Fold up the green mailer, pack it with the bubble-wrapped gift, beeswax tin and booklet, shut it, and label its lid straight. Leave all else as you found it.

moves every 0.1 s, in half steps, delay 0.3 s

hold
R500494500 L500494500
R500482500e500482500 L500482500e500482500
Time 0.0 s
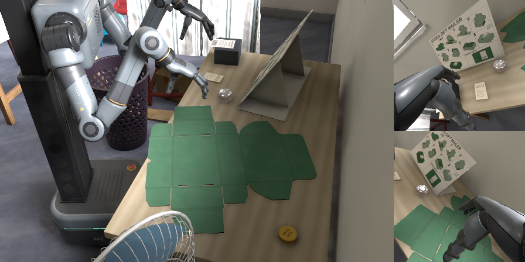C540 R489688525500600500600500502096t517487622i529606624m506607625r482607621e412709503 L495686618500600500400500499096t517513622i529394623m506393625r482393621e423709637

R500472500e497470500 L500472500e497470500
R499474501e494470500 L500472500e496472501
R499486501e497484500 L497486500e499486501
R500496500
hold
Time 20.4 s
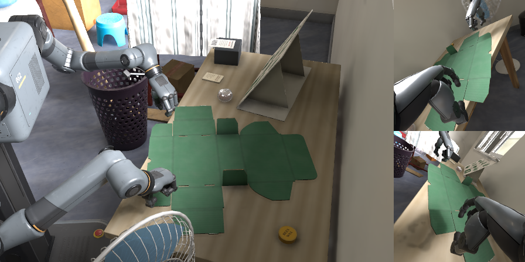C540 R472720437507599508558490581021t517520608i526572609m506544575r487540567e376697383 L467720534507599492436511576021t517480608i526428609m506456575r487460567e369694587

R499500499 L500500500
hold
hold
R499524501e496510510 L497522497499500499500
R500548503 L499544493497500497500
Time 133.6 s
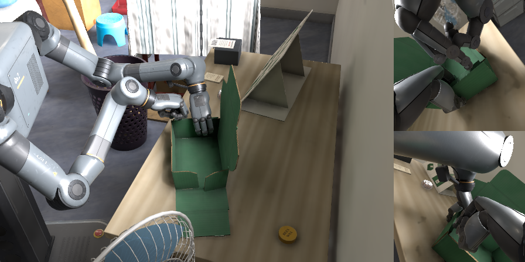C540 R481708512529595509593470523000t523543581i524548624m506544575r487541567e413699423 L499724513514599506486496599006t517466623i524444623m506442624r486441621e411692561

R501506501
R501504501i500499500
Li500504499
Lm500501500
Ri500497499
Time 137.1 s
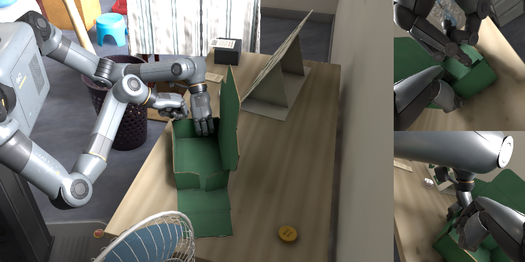C540 R481707511526596507593474524000t523544581i524547624m506544575r487541567e414699422 L500724513513599506486496599005t518465623i524444623m506442624r486441621e411693561

R501546501
R503546500i500500501
Lm500501500
Ri500498499
Ri500498499
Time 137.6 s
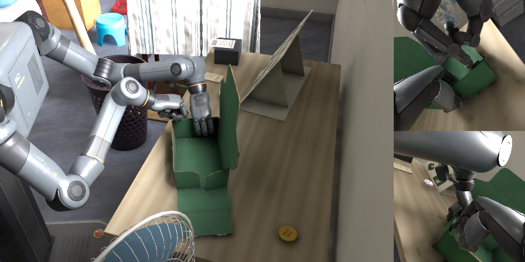C540 R481708511528596509593471524000t523544581i524548624m506544575r487541567e413699422 L500724513514599506486496599006t517465623i524444624m506442625r486441621e411692561

hold
R503540497i500497499
R501528499
R503518500i500496499
R503506500i500494498
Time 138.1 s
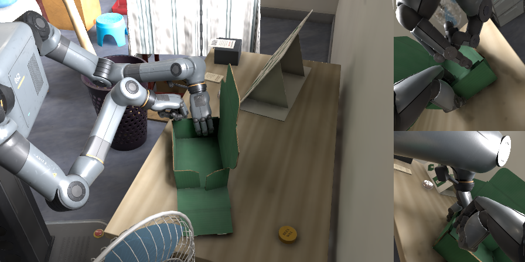C540 R481708511528595510592470524000t523544581i524549624m506544575r487541567e413699422 L500724513514599506486496599006t517465623i524444624m506442625r486441621e411692561

R501502501i500496499 Lt502493498
hold
hold
hold
Lt501497499i500502499r500501500
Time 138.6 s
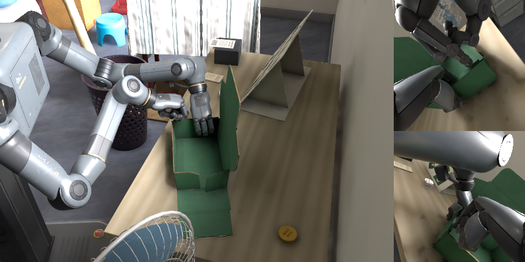C540 R481708511526596507593473524000t523544581i523547624m506544575r487541567e414699423 L500724513513599506486496599006t518465623i524444624m506442625r486441621e411693561

R501502499 L501502499t500501500i500499500m500499500r500499500
hold
R500502500 L501502501t500501500i500498500m500498500r500498500
Lt500502500i500498500m500497500r500497500
L500500500t500503500i500496500m500496500r500496500
Lt500509500i501490500m500491500r499491500
L500500500t500514500i501485501m500488500r499488500
Li501486501m500488500r499488500
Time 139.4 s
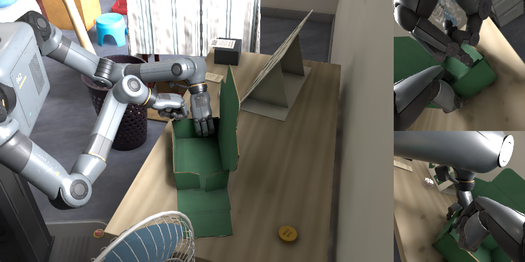C540 R481708511525596507593474524000t523544581i523547624m506544575r487541567e414699423 L500724513513599506486496599010t517467623i525441624m506440625r486439621e411693561

hold
Ri500498499 Lt499503500
hold
Ri500499500
hold
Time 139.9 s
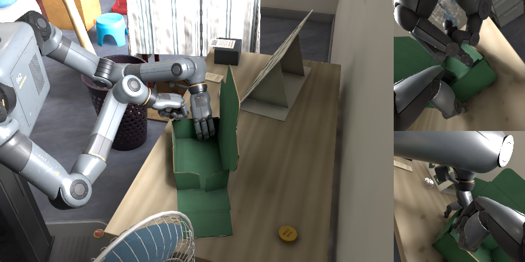C540 R481708511525596507593474524000t523544581i523547624m506544575r487541567e414699423 L500724513513599505486496599038t517480624i526426625m506426625r485426621e411693561

hold
L500500500
hold
L500498500
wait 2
R500498500
R500494500
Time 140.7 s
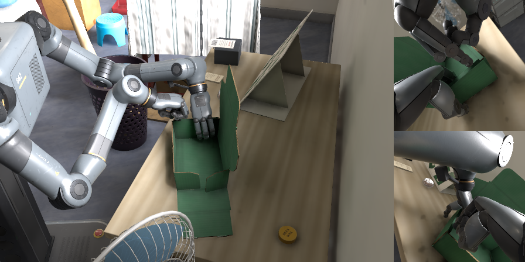C540 R481707511526596507593474524000t523544581i523547624m506544575r487541567e414699423 L500724513513599505486496599042t517482624i526424625m506424625r485423621e411693561

R501488501
R500486500i500499500
R500490500i500501500
hold
hold
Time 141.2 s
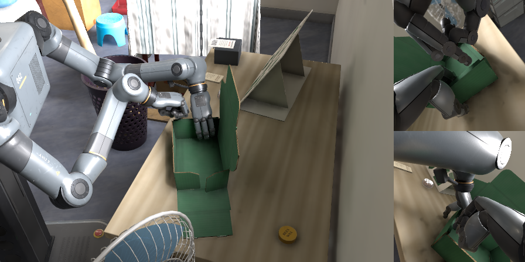C540 R482706511525597507593474524000t523544581i523547624m506544575r487541567e414699423 L500724513513599505486496599042t517482624i526424625m506424625r485423621e411693561

hold
hold
hold
L497498500
L494496500
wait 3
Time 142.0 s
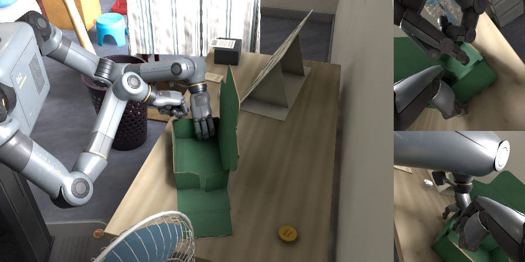C540 R482705511525596507593474524000t523544581i523547624m506544575r487541567e415698424 L500724513513599505486496599042t517482624i526424625m506424625r485423621e411693561

R499500499 Lt500494500i499506500m500506500r500505500
R499502499 L500500500500498500500
Lt500494500i499506500m500506500r500506500
R499502499 L500500500500498500500t500495500i499506500m500506500r500506500
R500504500 L500500500500498500500t500496500i499506500m500506500r501506500
R500504500 L500500500500496500500t500496500i499506500m500506500r501506500
R499504501 Lt500496500i499507500m500506500r501506500
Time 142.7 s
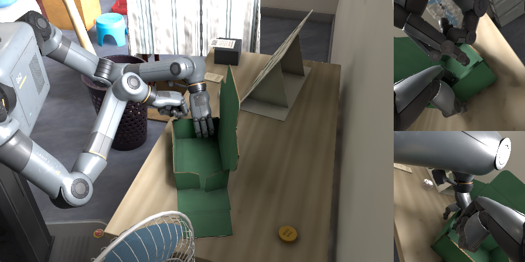C540 R481705511525596507593474524000t523544581i523547624m506544575r487541567e414699423 L499723513513599506485496599032t517478624i526429625m506429625r485428621e411693561

R499504501 L500500500t500496500i499507500m500506500r501506500
R500504500e503496494 Lt500495500i499507500m500506500r501506500
R501504499 Lt500495500i499507500m500506500r501506500
R500504500 Lt500495500i499507499m500506499r501506499
R499504501 Lt500499500i500504499m500502499r500501499
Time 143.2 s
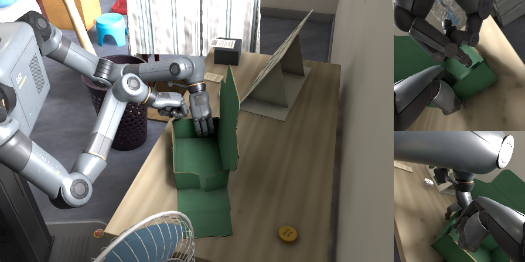C540 R481706511525596507593474525000t523544581i523547624m506544575r487541567e414699423 L499723514513599506483496598016t517471624i525440625m506439625r486437621e410693561

R500504500 Lt501495499m500501499r500502499
Lt501490497i500504498m500501499
Lt501488496i500505498m500503499r500501500
Li500506498
Ri500501500 Lt501489497i499507498m500504499r500502499
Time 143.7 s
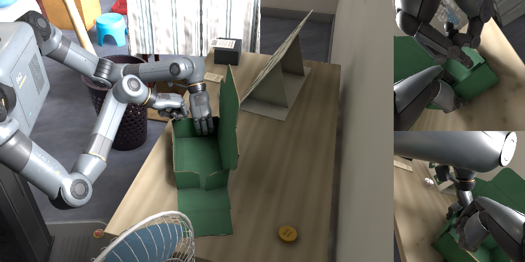C540 R481708511525596507593474524000t523544581i523547624m506544575r487541567e414698422 L499723514513599506483496598007t517469624i524446625m506444625r486442621e410693561

hold
hold
Lt502488497r500501500
R499500501
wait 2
R499512499
R499524499
R499536499
R500546497
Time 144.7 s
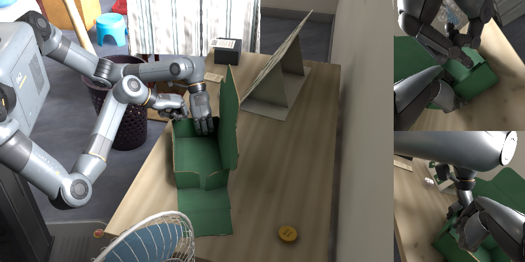C540 R481708511525596507593474524000t523544581i523547624m506544575r487541567e414698422 L500723514513599506483496598005t516467624i524447625m506444625r486442621e410693561

R500552497
R501556496
hold
R503554497
R504540499491500508500
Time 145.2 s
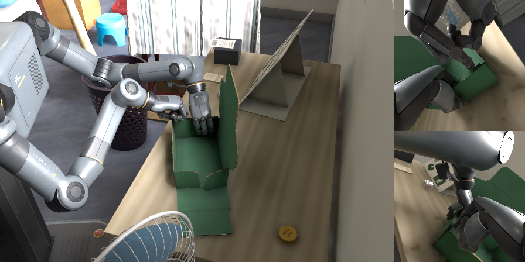C540 R481708511528595509592470524000t523543581i524548624m506544575r487541567e412699421 L499723514513599506483496598006t516467624i524446625m506444625r486442621e410693561

R504524499
R503508500
R501496501
R501494501
hold
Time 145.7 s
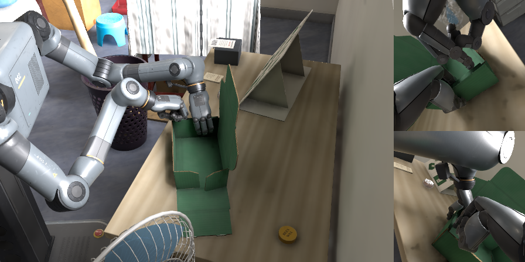C540 R481708511527596508593472524000t523543581i524548624m506544575r487541567e413699421 L499723514513599506483496598006t516467624i524446625m506444625r486442621e410693561

hold
Ri500499500
R499496499 Lt503485495i499507497m500505497r500502499
R499482499i500501500 Lt504478492i499511495m500507496r500503499
R496466499i500499500e514490503 Lt505476490i499513494
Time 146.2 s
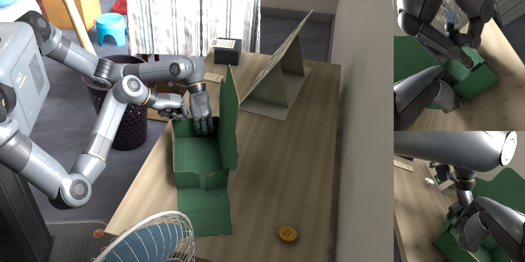C540 R481708511525597507593474525000t523543581i523547624m506544575r487541567e414699423 L499723514513599506483496598005t516467624i524446625m506444625r486442621e410693561

R494458500 Lt504475490i499514494m500508496r500503499
R496460496500502500500 L501500501500502500500
R498464477500506500500 L507500510500506500500t504476491r500503499
R502470456500512500500 L514500517500512500500
R502472445500514500500 L517498520500514500500
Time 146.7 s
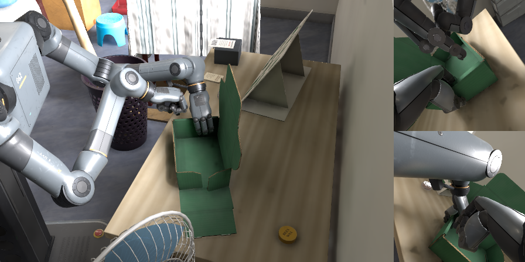C540 R480700511525597507593474525000t523544581i523547624m506544575r487541567e416697423 L500723514513599506483496599004t517466623i524446625m506444625r487443621e410693561

R501474443500514500500 L518498522500514500500
R498478443499516501500 L518498522500514500500
R495480443499516501500e495500477 L515500521500516500500
R490484443500516500500e492502474 L515500521500516500500
R487488440500518500500 L518498522501516499500
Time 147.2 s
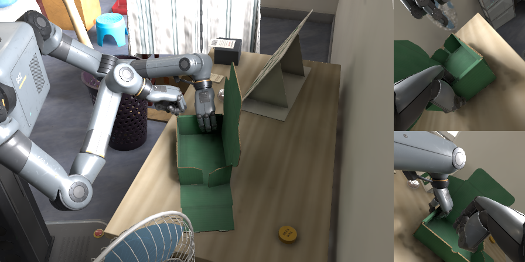C540 R481692498526596504596474514000t523544581i523547624m506544575r487541567e415698420 L504723518513599504495497600004t517466623i524446625m506445625r487444621e415689561

R485490442500518500500 L518498519501516499500
R487490446499516499500 L515500519500514500500
R491496467 L510500513500508500500
R496500490499502501500
hold
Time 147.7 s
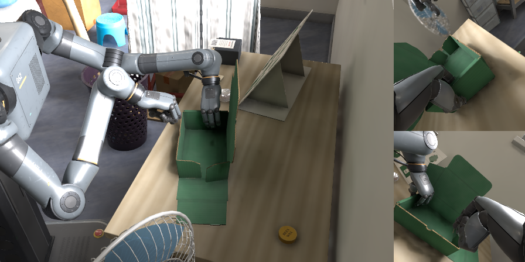C540 R478688482526596500596474498000t523544581i523547624m506544575r487541567e412699414 L509723524514599502510496599004t518466623i524445625m506445624r487445620e421682561

Li499516493m500507497
L499500499500502500500t503474489i499518492m500508496
L499500499500508500500t503472488i498519492
L500498500500516500500
L500498500500518500500r500502499
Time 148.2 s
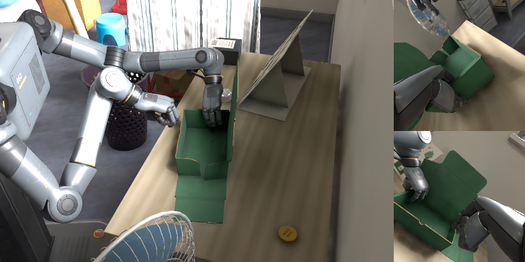C540 R477688479526597499597474496000t523544581i523547624m506544575r487541567e410699412 L509723525514599502512496599004t518466623i524445625m506445625r487445620e423680561

L499500499500518500500
L499500499501518499500
L500500500501518499500
L499498501500512500500
hold
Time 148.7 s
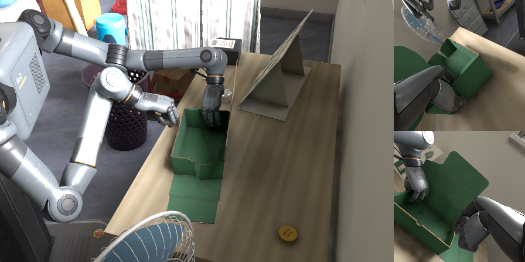C540 R477688479526597499597474496000t523544581i523547624m506544575r487541567e410699412 L509723525514599500526497596004t518465623i524445626m506446624r487446620e426677559

hold
hold
Rt500500508i501508503
Rt498492527i502528505
Rt495468541i504545503
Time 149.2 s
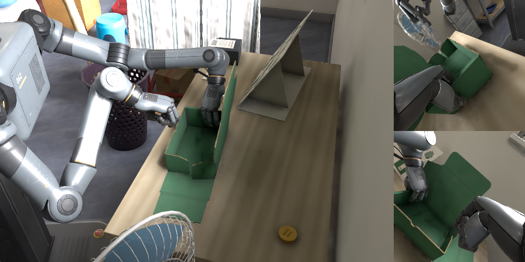C540 R477688479526597499597474496000t523544581i523547624m506544575r487541567e410699412 L509723525514599499533497594003t518465623i524445626m506446624r487447620e427675558

Rt495450534i504543499 L500500500
Rt496451516i504534495 Lt501473488i498520491m500507497r500501500
Rt498470502
Rt499487498
Rt499495498
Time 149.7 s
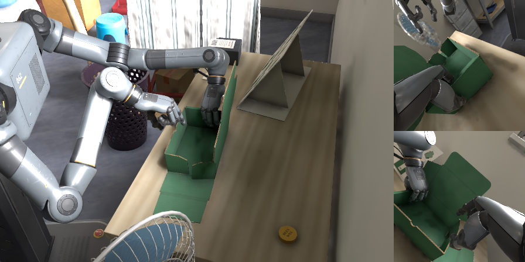C540 R477688479526597499597474496043t518509624i528592627m506544575r487541567e410699412 L509723525514599499533497594003t518465623i524445626m506446624r487447620e427675558

Rt500497499
hold
hold
hold
hold
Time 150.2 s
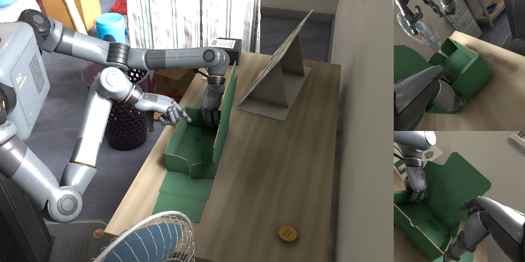C540 R477688479526597499597474496071t517487622i529605624m506544575r487541567e410699412 L509723525514599499533497594003t517465623i524445626m506446625r487447620e427675558

hold
Lr500502499
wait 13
Lt500473489
R510506482499494501500t500512502i500495501 L500500500500498500500t500486495i499511496m500503498r500501500
R530518451499480504500t500517500i499489501 L500498500500492500500t501500500i500501500m500501500r500501500
R544528427500470506500t500517497i499488501 L500498500501486499500t500501500i500499500m500499500r500499500
R544530419498466507500t500513491i499488497e462484417 L499498499501486499500t500501500i500498500m500498500r500498500
R538530419497466506500t500513486i499488491e463480422 L499498499500486500500t500500499i500497500m500497500r500497500
R531530420497468506500t500511488i499487485e462478429 L500500500500486500500t500501500i500497500m500497500r500497500
R520532417498468507500t500510492i499489487 L500500500500486500500t500507499i501490499m500491499r499492500
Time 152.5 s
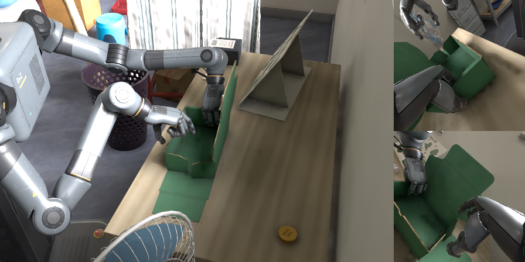C540 R484693468522598502597478512048t517505621i528594625m506544575r487541567e406699403 L509723525514599500526496597007t517468624i524444626m506444625r487446620e426677559

R508530414498468507500t500503497i499490492 L500498500500486500500t500514500i501489499m500489499r499485500
R496530412497468506500t500503499i500496498 L499498501500490500500t500517500i501487499m500484500r498481500
R487530412497468506500t500502500i500496500 Lt500517500i502482500m500483500r498482501
R486536416498470507500t500503499i500498499m500500499r500500499 L499478501t500517500i502480500m500482500r499486501
R484544423498472507500t500501500i500498500m500499500 L497442503t500513500i502483500m500484500r499486500
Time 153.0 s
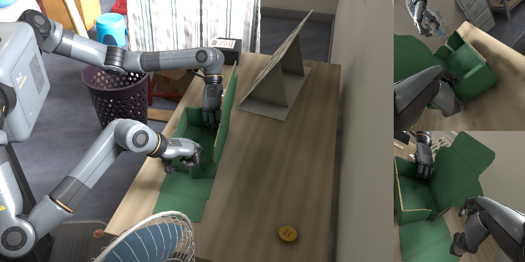C540 R489701447515599505590484540025t517519608i527576609m506544575r487541567e395692383 L509723525514599502514496599022t517474623i525436625m506436624r486436620e423680561

R487554443499480504500t500501500i500497499m500500499 L490414504496498499500t500507500
R491566470500490503500t500504500i499494499m500500497r500500497 L482404501493496498500
R496558490t500500501i500501500m500501500r500500501 L479424490493488501500r500498500
R499530499t500499500m500500501r500500501 L483464474497474508500
L487496460498468513500
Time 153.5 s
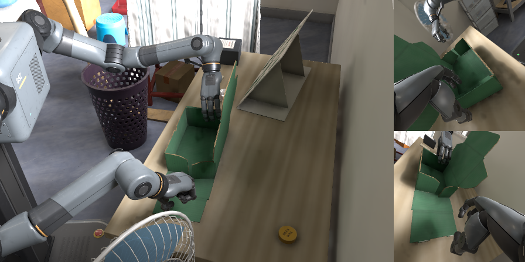C540 R486714425509599507577489563020t517521607i526571608m506544574r487541566e383685372 L508709526515599500511498599070t517497624i527411625m506411625r484411621e423679563

L488504456497466514500
L488510456497466514500
L489518457500466514500
L492540463500474511500
L493570473500486506500
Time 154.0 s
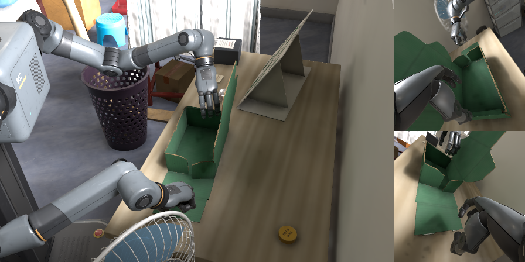C540 R485720424508599507577489563020t517521607i526572609m506544575r487541567e381686373 L503702518507600500488501599070t517497623i527410625m506410625r484410621e420683563

L496584484
L497580491
L499568496
L499556499
L500544500
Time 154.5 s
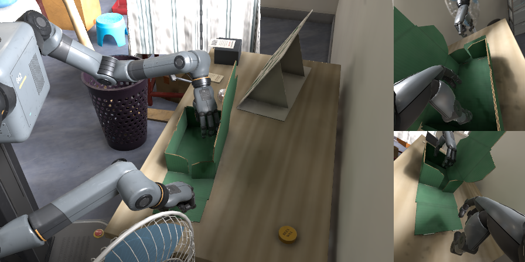C540 R485720424508599507577489563021t517521607i526572609m506544575r487541567e381686373 L501716509499600501469499595070t517497623i527410625m506410625r484410621e415689559

L500534500
L497528503
L499528504t500499500
Lm500498501
Li500499500m500497501
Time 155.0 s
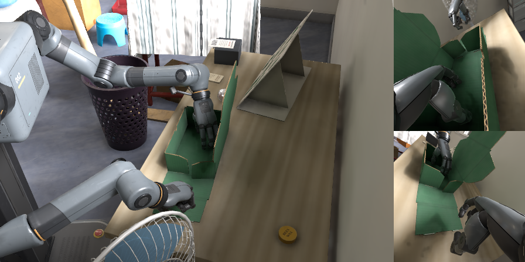C540 R485719424509599507577489563021t517521607i526572609m506544575r487541567e381686373 L501728508501600500469500595070t517497623i527411625m506411624r484410621e413692557

hold
Lt500498501
Lm500496501
R510502502
R510504502
R507504502 Lt500498500i500499500
Lm500495501
hold
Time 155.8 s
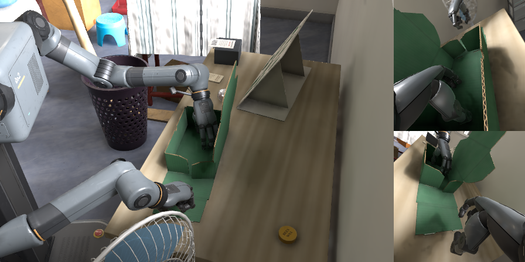C540 R485719424509599507577489563021t517521607i526572609m506544575r487541567e382686373 L501728508501600500469500595070t517497624i527411625m506411624r484410621e413692557

hold
R500520506 Lm500495502
R494544511499502501500 Lt500498500
R494554511 Lm500494502
R498548510500502500500
R501540507
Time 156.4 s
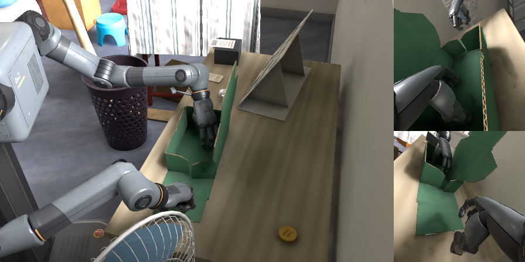C540 R484722425508599507577489563021t517521607i526572609m506544575r487541567e382687373 L501728508501600500469500595070t517497624i527410625m506411624r484410621e413692557

R503534506
R506524503
Lt500497501m500493502
hold
Rt500499501
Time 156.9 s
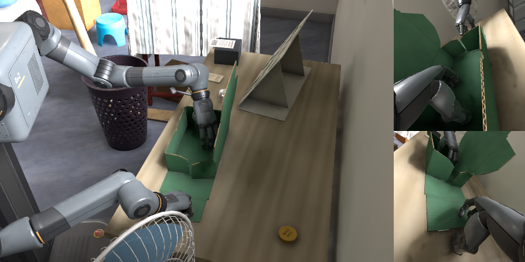C540 R483732427509599506578489562021t517521607i526572609m506544575r487541567e379690376 L501728509501600500469501595070t517497623i528410625m506411624r484410621e413692558

Rt500499502
R507512510 Lt500498500m500493501
R510510521
R508504523506500494500
R507494513512500486500
R504486507516500482500 Lt500498500m500492501
